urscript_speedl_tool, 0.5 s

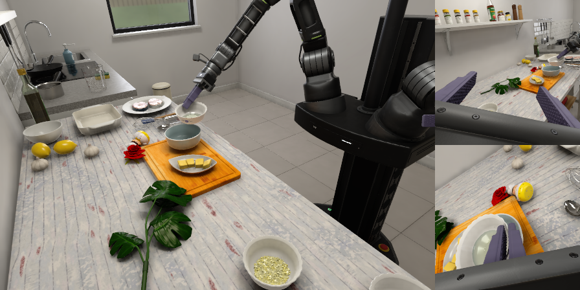R -145 374 971, -64 65 -40, -35 22 91, 7. L 410 224 434, -97 7 22, 23 39 89, 110. Camera 1394, -3 50 86, 100 5 0

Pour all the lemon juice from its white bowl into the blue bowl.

speedl(in_tool([0.045, 0.111, 0.003, -0.24, 0.04, 0.01]), a=5) # right
rq_move(255) # right
speedl(in_tool([0.000, 0.000, 0.000, 0.00, 0.00, 0.00]), a=5) # left
rq_move(0) # left
